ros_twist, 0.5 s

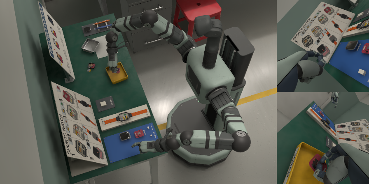R 489 -284 48, 3 7 -100, 43 90 8, 2, tips 16 28 91, 15 47 93, 6 38 52, -8 36 47. L 540 257 100, 28 -12 -95, -86 41 -30, 0, tips 28 -65 79, 24 -92 102, 5 -34 53, -9 -32 49. Base. Camera 702 841 1647, -15 -50 -85, -92 38 -6

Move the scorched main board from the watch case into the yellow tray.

right_twist: {linear: {x: -0.001, y: 0.001, z: -0.044}, angular: {x: 0.00, y: 0.00, z: 0.00}}
right_gripper: {position: 0.000}
right_thumb: {thumb_x: -0.002, thumb_y: 0.001, thumb_z: -0.002}
right_index: {index_x: 0.000, index_y: 0.000, index_z: 0.000}
right_middle: {middle_x: 0.000, middle_y: 0.000, middle_z: 0.000}
right_ring: {ring_x: 0.000, ring_y: 0.000, ring_z: 0.000}
left_twist: {linear: {x: 0.000, y: 0.000, z: 0.000}, angular: {x: 0.00, y: 0.00, z: 0.00}}
left_gripper: {position: 0.000}
left_thumb: {thumb_x: 0.000, thumb_y: 0.000, thumb_z: 0.000}
left_index: {index_x: 0.000, index_y: 0.000, index_z: 0.000}
left_middle: {middle_x: 0.000, middle_y: 0.000, middle_z: 0.000}
left_ring: {ring_x: 0.000, ring_y: 0.000, ring_z: 0.000}
cmd_vel: {linear: {x: 0.000, y: 0.000}, angular: {z: 0.000}}
